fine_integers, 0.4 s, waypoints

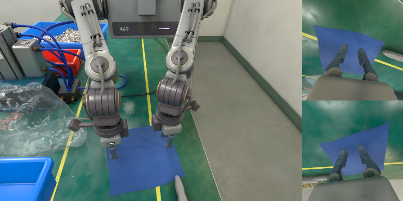R 510 -118 56, 0 0 -100, -99 -16 0, 24. L 485 36 56, 0 0 -100, 99 16 0, 24. Base. Camera 805 -46 494, -75 8 -66, 8 100 2
51035,-11837,5603,23922,-20313,36,2364,48508,3600,5584,20335,23922,21,2364,0,0,0

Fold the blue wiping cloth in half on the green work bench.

51002,-11431,1436,23924,-20281,63,2364,48418,3840,1414,20332,23924,26,2364,-5,-2,0
